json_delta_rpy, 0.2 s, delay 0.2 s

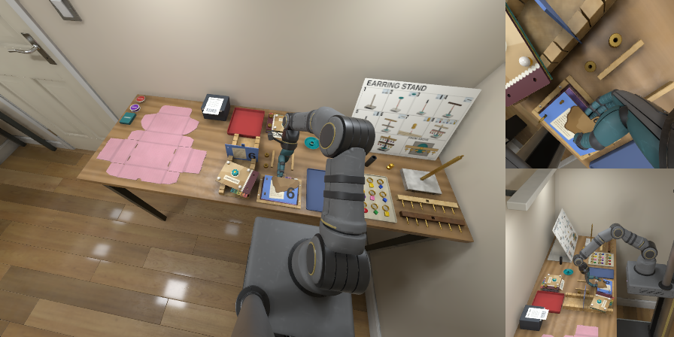R 372 116 47, -95 0 -30, 30 0 -95, 34, tips 12 16 104, 18 63 105, 3 62 105. Base. Head 9 60. Camera 6 170 708, 50 8 -86, 16 -99 0

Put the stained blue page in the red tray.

{"arm": {"position": {"x": -0.4, "y": -0.2, "z": -0.2}, "rotation": {"roll": -0.1, "pitch": 0.3, "yaw": 0.0}, "grip": 0.41, "thumb": {"thumb_x": -0.1, "thumb_y": 1.1, "thumb_z": 0.0}, "index": {"index_x": 0.0, "index_y": -1.0, "index_z": 0.0}, "middle": {"middle_x": 0.0, "middle_y": -1.5, "middle_z": 0.0}}}
